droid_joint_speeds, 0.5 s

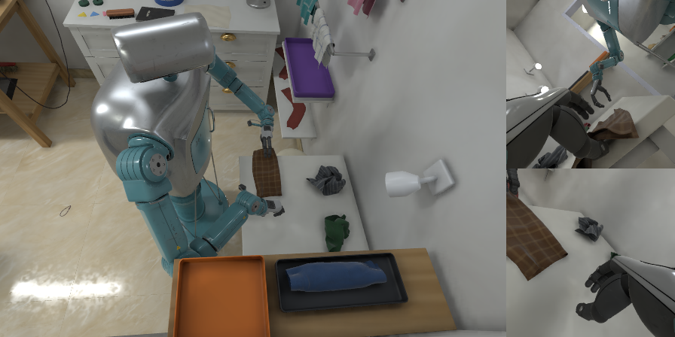R joints 34 40 -62 113 16 -61 44, 431 -126 58, 0 0 -100, 92 40 0, 33, tips 15 23 124, 21 71 125, 4 71 125. L joints 14 39 -36 66 -34 68 54, 374 179 35, 18 -75 -64, -15 62 -77, 57, tips 15 -11 124, 21 -84 126, 4 -83 125. Torso joints 295. Base. Camera 357 -536 1079, -2 51 -86, 98 17 8

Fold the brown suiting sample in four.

[0.00, 0.00, 0.00, 0.00, 0.00, 0.00, 0.00, 0.65, 0.000, 0.000, 0.000, 0.000, 0.000, 0.000, 0.000, 0.000, 0.000, 0.01, -0.02, 0.00, -0.08, 0.00, 0.05, -0.03, 0.57, 0.000, -0.011, 0.000, 0.000, 0.014, 0.000, 0.000, 0.015, 0.000, 0.000, 0.000, 0.000, 0.000]
